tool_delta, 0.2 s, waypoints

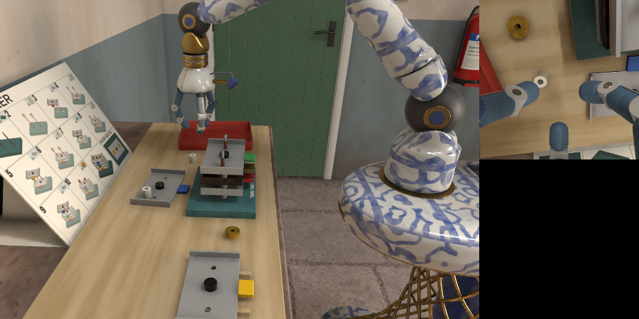R -102 350 890, -1 100 0, -66 0 -75, 40, tips 0 -28 146, 24 14 147, -24 14 147. Base. Camera 487, 1 45 89, 100 -2 0

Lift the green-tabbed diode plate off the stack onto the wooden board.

R540514471500501494501t500501500i500500500m500500500 B500500500
